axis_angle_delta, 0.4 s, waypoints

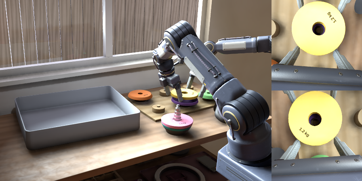R 598 -37 71, -1 35 -94, 100 0 -1, 91. L 598 84 71, 0 -35 -94, -100 -1 0, 90. Base. Camera -602 972 629, 82 -46 -34, -49 -87 2

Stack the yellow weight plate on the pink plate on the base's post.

right position: -4.4 5.1 6.2; rotation: 0.99 -0.15 0.00 1.8; gripper: 8.9
left position: -4.4 2.9 6.1; rotation: -0.95 -0.08 -0.29 1.8; gripper: 8.9
